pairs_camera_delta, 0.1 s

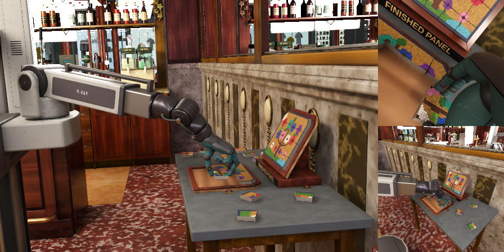R 103 145 1272, 2 97 25, 99 -5 9, 41, tips 15 17 122, 24 73 123, 6 72 123, -8 29 65, -17 31 56. Base. Camera 410, -4 -99 -16

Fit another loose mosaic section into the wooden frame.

position x=+7 y=-3 z=+22 rotation rx=+1.6 ry=-17.5 rz=-4.8 grip=-15 thumb thumb_x=+1 thumb_y=+19 thumb_z=-5 index index_x=-1 index_y=-11 index_z=-2 middle middle_x=+0 middle_y=-10 middle_z=-3 ring ring_x=+0 ring_y=+0 ring_z=-1 little little_x=+0 little_y=+0 little_z=+0 | base forward=+0 left=+0 turn_left=+0.0
